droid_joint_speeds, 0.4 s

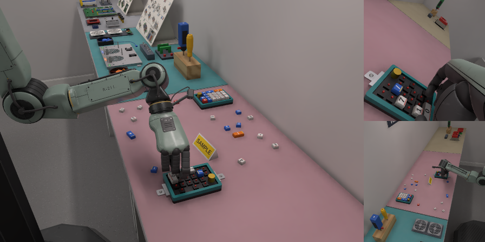R joints -16 4 100 -42 -94 74, 549 -10 41, 4 -8 -100, 42 -90 9, 24, tips 22 26 129, 23 85 131, 8 52 86, -13 50 74. Torso joints 764. Base. Camera 647 -620 603, -12 83 -54, 99 14 0

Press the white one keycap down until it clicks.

[-0.01, 0.01, -0.01, -0.03, 0.00, 0.00, 0.70, -0.004, -0.005, 0.006, -0.002, 0.008, 0.009, 0.000, 0.000, 0.000, 0.000, -0.004, 0.007, 0.000, 0.000, 0.000, 0.000]
